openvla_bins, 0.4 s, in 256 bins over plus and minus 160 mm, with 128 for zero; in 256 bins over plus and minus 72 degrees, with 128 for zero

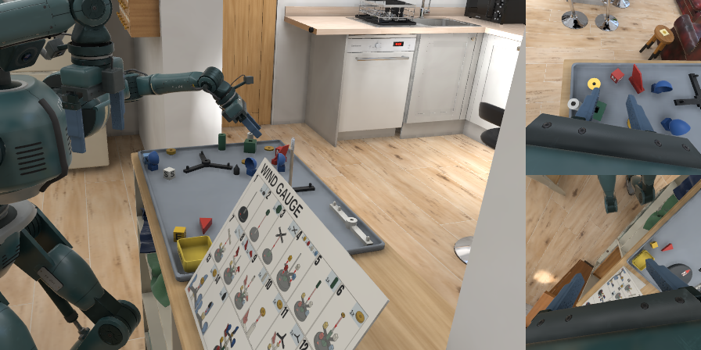R -277 -71 877, -4 91 41, 28 -39 88, 110. L -19 -138 1593, 64 68 36, 6 42 -91, 48. Base. Camera 1450, 4 -91 -41

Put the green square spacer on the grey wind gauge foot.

128 128 128 128 128 128 255 122 123 135 128 133 130 111 128 128 128
